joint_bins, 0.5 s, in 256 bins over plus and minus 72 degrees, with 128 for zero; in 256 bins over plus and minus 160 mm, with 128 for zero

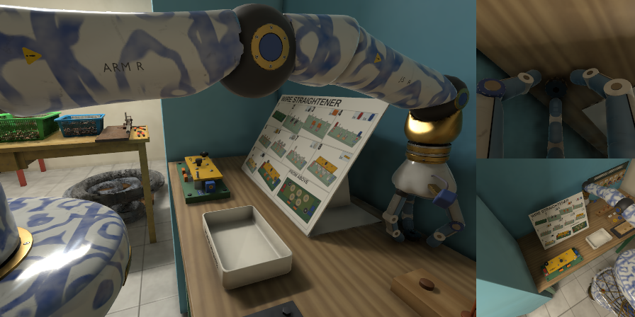R joints 1 76 -1 29 -1 71 -110, 735 -17 18, 7 -3 -100, -34 94 -5, 42, tips 0 -29 147, 25 15 147, -25 14 147. Torso joints 535. Base. Camera 289 -264 280, 31 90 -29, 95 -32 1

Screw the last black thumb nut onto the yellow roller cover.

128 128 128 128 128 128 128 44 128 136 128 122 124 128 134 124 128 128 128 128 128
